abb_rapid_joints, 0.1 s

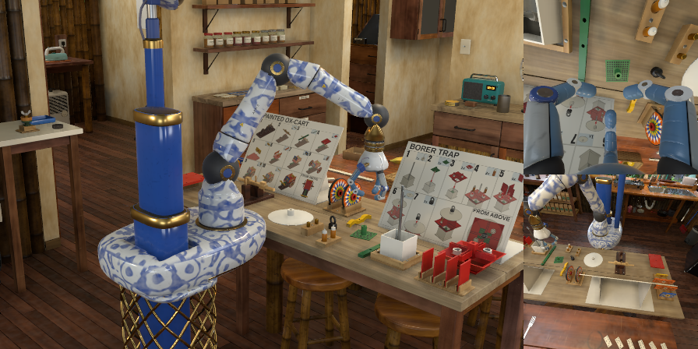R joints 19 26 -29 98 15 60 -126, 409 -301 137, 0 1 -100, 30 95 1, 41, tips 0 -31 134, 24 14 131, -24 14 131. Torso joints 491. Base. Camera -1136 -1380 751, 68 68 -28, 71 -70 1
MoveAbsJ [18.6,26.0,-29.4,98.0,15.1,60.4,-125.6], vmax, fine, tool0;
g_MoveTo 41.1;
Set_thumb [0.0,-30.8,133.6];
Set_index [24.0,13.8,131.2];
Set_middle [-23.7,13.5,131.2];
Set_torso [491.4];
Set_base [0.0,0.0,0.0];

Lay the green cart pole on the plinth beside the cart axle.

MoveAbsJ [26.8,32.8,-25.5,92.1,15.8,58.8,-142.0], vmax, fine, tool0;
g_MoveTo 42.9;
Set_thumb [0.0,-30.2,132.7];
Set_index [26.0,14.8,132.2];
Set_middle [-25.7,15.5,132.2];
Set_base [0.2,-0.1,0.0];
